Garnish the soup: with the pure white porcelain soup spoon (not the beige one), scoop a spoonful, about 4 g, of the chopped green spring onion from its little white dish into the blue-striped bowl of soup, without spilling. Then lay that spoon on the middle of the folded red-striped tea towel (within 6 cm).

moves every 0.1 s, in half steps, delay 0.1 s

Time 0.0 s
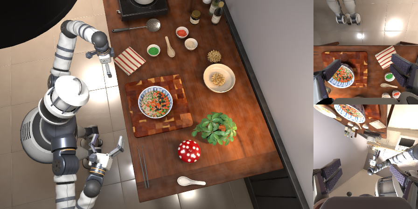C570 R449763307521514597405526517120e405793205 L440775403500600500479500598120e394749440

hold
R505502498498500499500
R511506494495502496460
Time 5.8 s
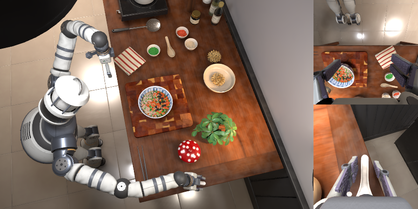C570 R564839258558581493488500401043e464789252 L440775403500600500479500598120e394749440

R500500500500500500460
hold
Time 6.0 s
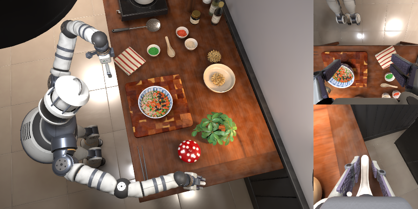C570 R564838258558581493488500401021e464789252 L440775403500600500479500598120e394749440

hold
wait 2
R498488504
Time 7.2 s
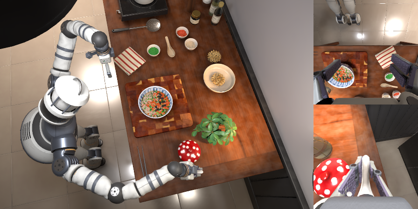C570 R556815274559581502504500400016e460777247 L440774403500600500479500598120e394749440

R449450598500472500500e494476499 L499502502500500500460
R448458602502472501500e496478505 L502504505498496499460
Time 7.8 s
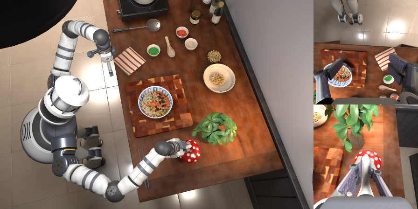C570 R540802303556581518531500405016e459770248 L441777406499600496471504596103e394752442

R439482607501472503500e507486529 L515528541482468505460
R439484607502472501500e509486534 L517528542482468505471
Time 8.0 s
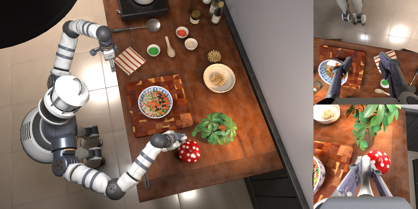C570 R536800311555581521537499407016e459768251 L442779408498600492464507593072e394755444

R439488607500472500500e508484538 L517530542484468506500
R437492606500474500500e507486540 L516530544483468508500
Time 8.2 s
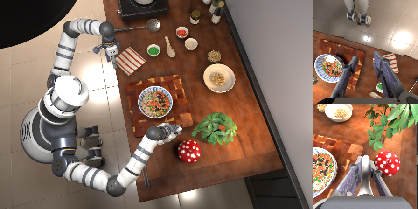C570 R528798324552581528548499412016e460767254 L444782414497599483452513586043e392758447

R435490605502474501500e509488545 L516528544483468508500
R436496603501474503500e508492547 L517530542484470511500
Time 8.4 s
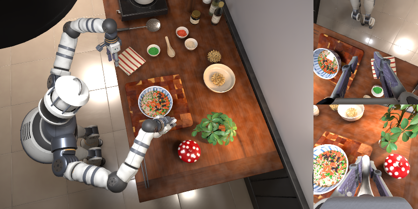C570 R524797332550581531554499416016e461765258 L446784417497598479444516581043e391761448

R436500603501472503500e508494551 L517530542484470511500
R434500602500472500500e507494555 L517528542484470511500
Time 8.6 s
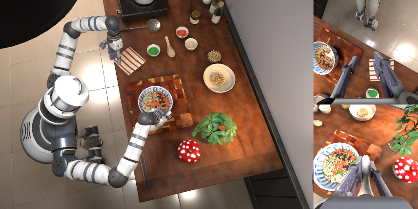C570 R516797345546581536563500422016e462764263 L448788422495596471433519572043e391763450

R432502602500472500500e506496557 L516528544484470513500
R432506602500474500500e504500561 L517530542485470515500
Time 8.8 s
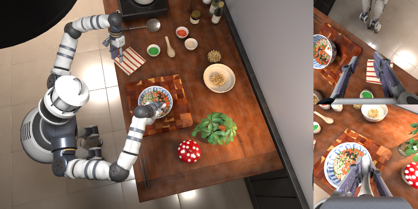C570 R511797353543581540568499427016e462764268 L449790426495594466427520565043e391765451

R435508601502474501500 L517530542485470515500
R433512600502472501500 L517530542485470515500
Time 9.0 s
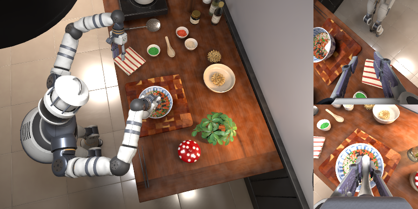C570 R502798366538581544576499435016e463763274 L451794431493591459418519554043e392767451

R432512597502472501500 L515528541487472516500
R432518597502472501500e496510570 L516526539487474516500
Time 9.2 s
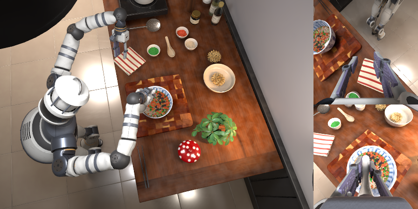C570 R496799376534581548582499443016e463763281 L453797435493588453412517544043e393768451

R432522597500472500500e494520574 L515524535489478515500
R433528595500472500500 L510518526492482509500
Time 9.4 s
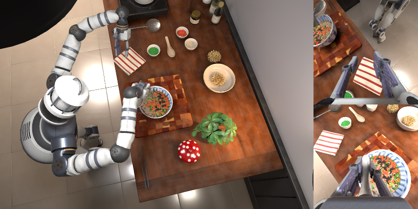C570 R489801385529581550587500451016e462764288 L454800439492585448407513535043e396770451

R434532593502472501500 L506512516495488507500
R436542588503472499500
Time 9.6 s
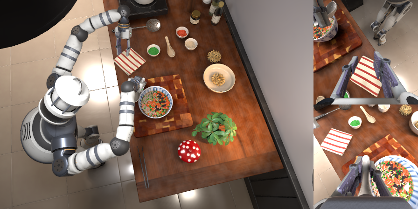C570 R482804395523582553591500460016e461766296 L455801442493583445405511529043e398771450

R440552583503474499500e486538568
R454568567502476501500
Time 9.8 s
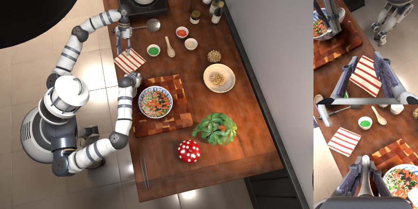C570 R475808404518581555595500469016e459768304 L455802442493583444405510528043e399771450

R468578549502476501500
R487582525500480500500
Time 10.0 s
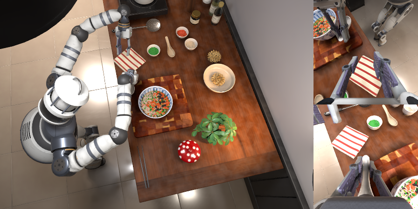C570 R471815411513581556597500477016e458772310 L455802442493583445405510528043e399771450

R499574508501486498500
R503560499e509536495
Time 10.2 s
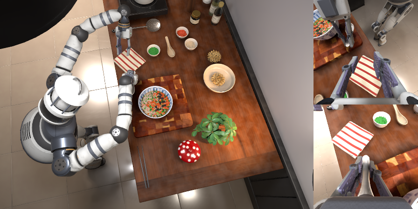C570 R470823413510581557599500483016e458777312 L455802442493583445405510528043e399771450

R503542497500498500500e506526496
R502524496e504520495
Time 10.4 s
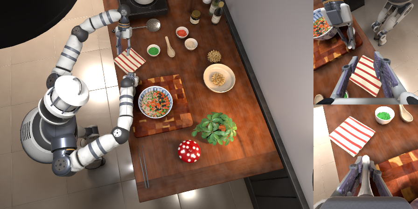C570 R470829413509581558599500485016e459781312 L455802442493583445405510528043e399771450

R501514498e502508496
R501506498
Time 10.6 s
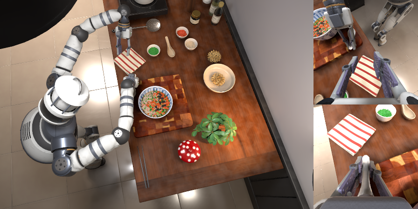C570 R470831412509581558599500485016e459783312 L455802442493583445405510528043e399771450

hold
hold
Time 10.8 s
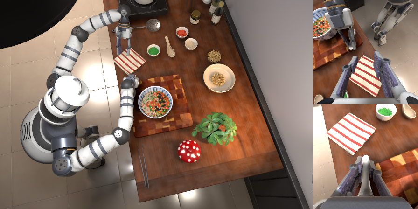C570 R470832412509581558599500485016e459784312 L455802442493583445405510528043e399771450

hold
R500500500500500500528
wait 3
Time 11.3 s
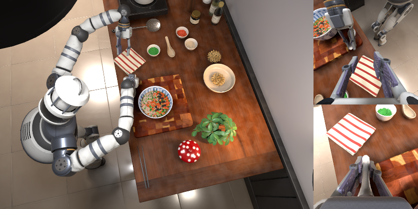C570 R470831412509581558599500485016e459784312 L455802442493583445405510528043e399771450

hold
hold
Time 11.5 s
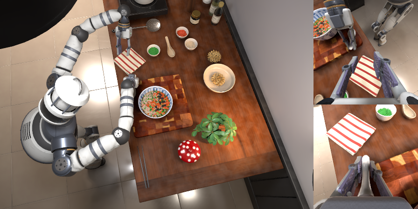C570 R470831412509581558599500485019e459784312 L455802442493583445405510528043e399771450

hold
hold
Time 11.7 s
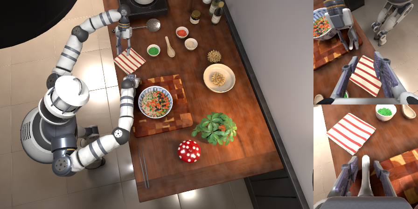C570 R470831412509581558599500485044e459784312 L455802442493583445405510528043e399771450

R500498500
R499490497
R499480493
R499460487
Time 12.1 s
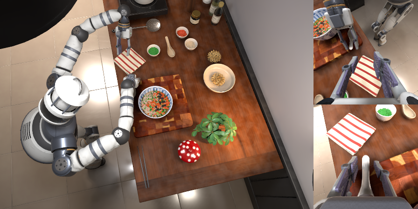C570 R470831412509581558599500485044e459783312 L455802442493583445405510528043e399771450

R498442480 L503500499
R497424472 L508502492499498502500
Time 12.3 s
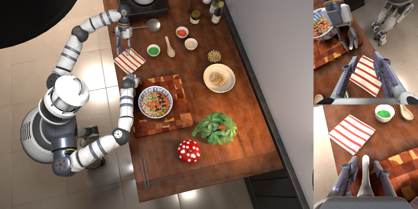C570 R470827411509581558599500485044e460781310 L455802442493583445405510528043e399771450

R499420462498500499500e504456469 L517508481498496504500
R502428444494502498500e508462456 L531516463496494505500
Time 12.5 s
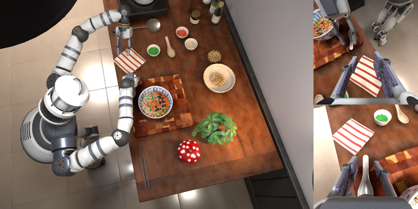C570 R469820408509581558599500485044e460776308 L456802442493583444404510528043e399771450

R505446424491504496500 L542522448495492507500
R511466403489504495500 L550530434493490510500
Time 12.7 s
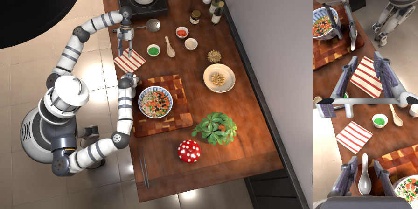C570 R469812404510582557599499484044e461772304 L459803439492582443404509526043e401771449

R513480388485506494500e512470416 L551534428492488509500
R516492381483506495500e509478413 L543540429492488509500
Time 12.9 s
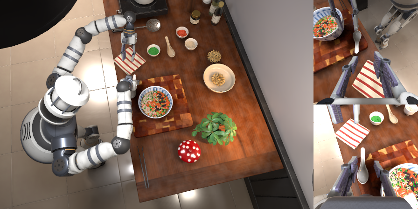C570 R470808394513583554598496483044e462768296 L463806433491581441403506523043e405772447

R516494383483506495500e503480416 L531538437492490508500
R516496381483506495500e499482412 L519532451495492507500
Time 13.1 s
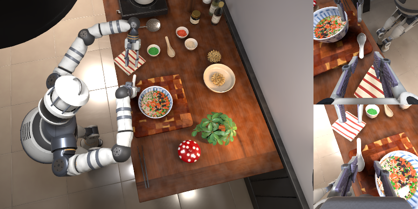C570 R472807383516585550598493481044e463766287 L468810425491579439402503519043e408773446

R515494378481508494500e493484414 L510522467497494503500
R516494381481508494500e489486419 L504510486
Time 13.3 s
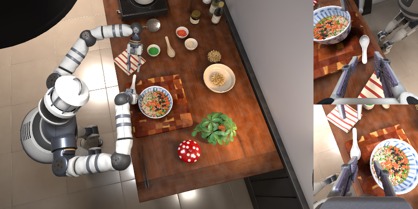C570 R473807371519587545597490479044e463764278 L470813420490577437401500516043e409775445

R516496381481508494500e484488417
R517494379483508493500e479492413 L500500500500500500500
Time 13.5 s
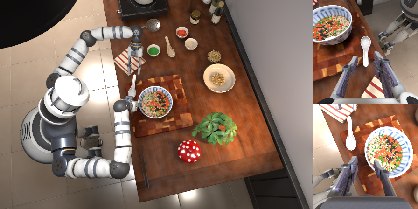C570 R475806359522589539596486477044e462763269 L471815418490577437401500515043e409775446

R516494376483508493500e475498415
R515494378481508494500e473502416 L500500500
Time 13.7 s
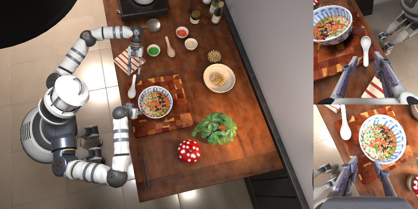C570 R477805347526590534595482476044e460762260 L471815418491577436401500515043e409775446

R516494381481508494500e470504424
R516494381481508494500e465506424
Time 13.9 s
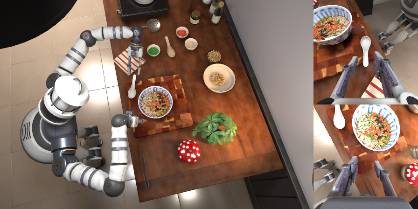C570 R478804338528591531594479474044e457762252 L471815418490577436401500515043e409775446

R517494379482508492500e461510424
R517492379482508492500e458512430
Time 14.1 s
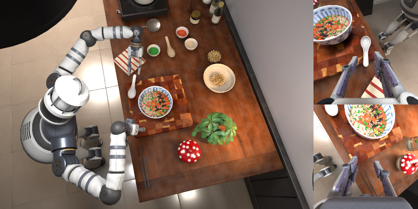C570 R480804323532592523593474473044e454763244 L471815418490577436401500515043e409776446

R515494378481508494500e456516431
R515494378483508495500e454522435
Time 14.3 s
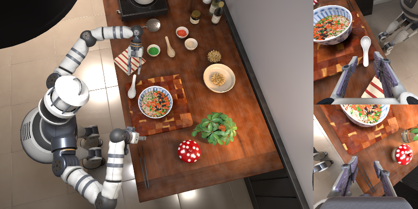C570 R481803314534592519592471473044e450765236 L471815418490577436401500515043e409776446

R517494379483508495500e454524441
R516494387483508493500e455526448
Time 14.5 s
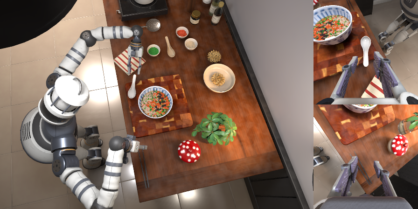C570 R483802300538592512590467472044e445767230 L471815418490577436401500515043e409775446

R513494399483506493500e461524459
R509496423487506494500
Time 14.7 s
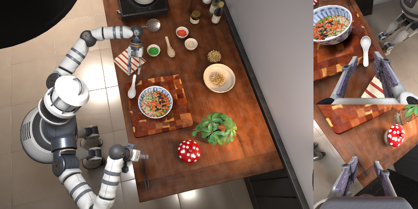C570 R484801288540591506589463472044e440770224 L471815418490577436401500515043e409776446

R507496449492504499500
R505500474
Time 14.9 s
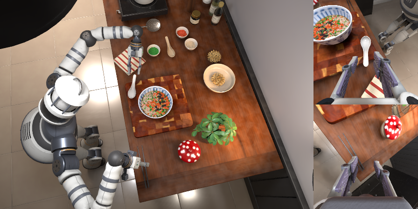C570 R485801280542591502587460472044e437772220 L471815418490577436401500515043e409776446

R502500490
hold
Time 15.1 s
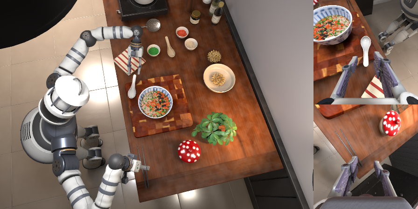C570 R486800277542591501587460472044e435773219 L471815418490577436401500515043e409776446

R500500500498500499500
hold
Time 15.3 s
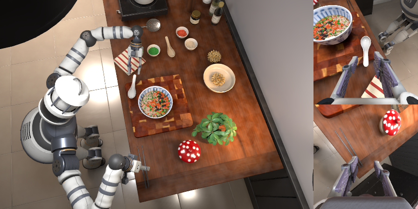C570 R486801276542591500587460472044e435773219 L471815418490577437401500515043e409776446

L499506497
L499518493
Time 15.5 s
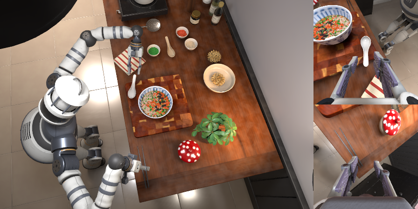C570 R486801276542591500587460472044e435773219 L471815418490577437401500515043e409776446

L498536488
L496554483
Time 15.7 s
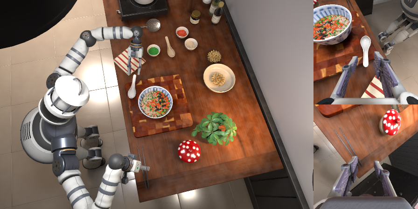C570 R486801276542591500587459472044e435773219 L471816417490577437401500515043e409776446

L496562479
L497558481e495516507
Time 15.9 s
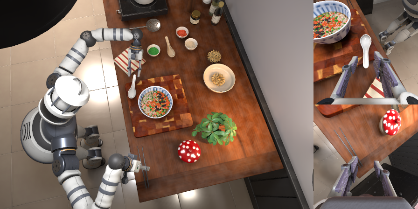C570 R486801276542591500587459472044e435773219 L470820416490577437401500515043e409778447

L498544484e498508504
L498530488
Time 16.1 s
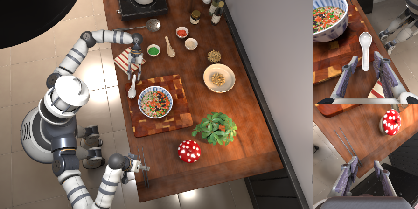C570 R486801276542591500587459472044e435772219 L470828414490577437401500515043e408780447

L499520493
hold
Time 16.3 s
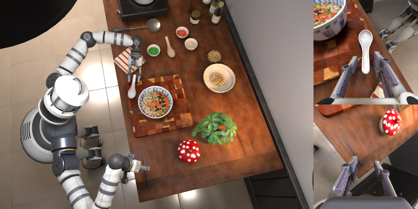C570 R486801276542591500587460472044e435772219 L470831412490577437401500515043e408780448

hold
hold
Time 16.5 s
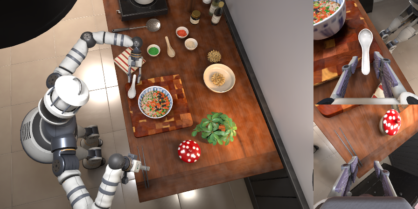C570 R486801276542591500587460472044e435772219 L470832412490577436401500515043e408781448

L500498500500500500460
L500500500500500500460
L500500500500500500460
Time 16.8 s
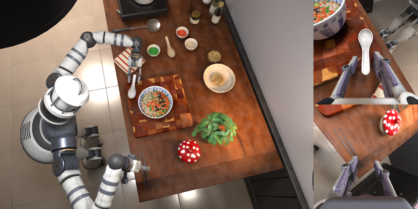C570 R486801276542591500587460472044e435772219 L470832412490577436401500515043e408781448

hold
L500500500500500500470
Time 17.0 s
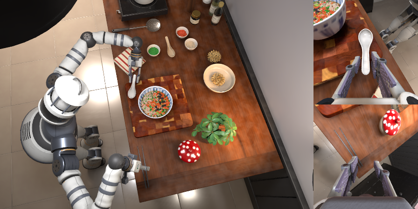C570 R486801276542591500587460472044e435772219 L470832412490577436401500515019e408781448

hold
hold
hold
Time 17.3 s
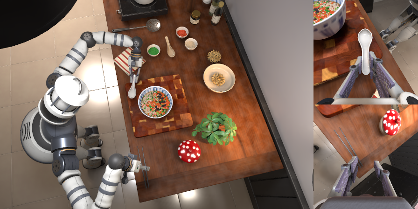C570 R486801276542591500587460472044e435772219 L470832412490577437401500515016e408781448

L499488506500498500500
L501472513500496500500
L499452528500488500500
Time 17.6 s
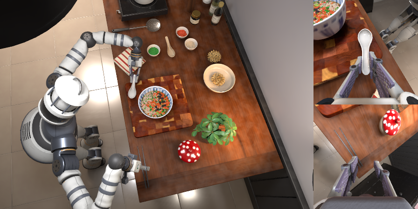C570 R486801276542591500587460472044e435772219 L470832412490577437401500515016e408781448

L499438543501482498500
L496432559505474498500
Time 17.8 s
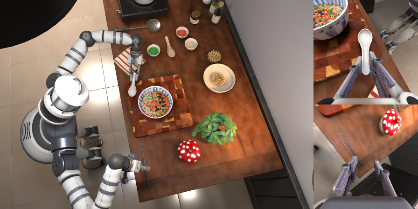C570 R486801276542591500587460472044e435772219 L470827415493577436401500511016e406779448

L496434566508470497500
L498444566514468497500
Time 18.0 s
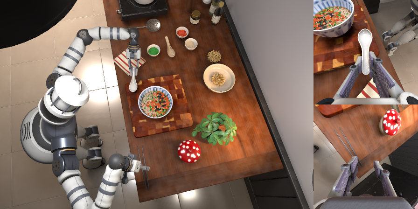C570 R486801276542591500587460472044e435772219 L469820421499578437400501503016e403777450

L498450565518468495500
L500458561522470494500
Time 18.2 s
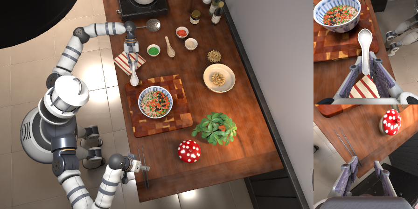C570 R486801276542591500587460472044e435772219 L469814427507580441400502491016e399775451

L501462559524470495500
L504466556526472496500
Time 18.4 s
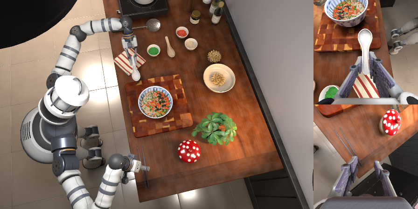C570 R486801276542591500587460472044e435772219 L469811432513583446401504483016e395773452

L505470554528472497500
L507472551527472498500
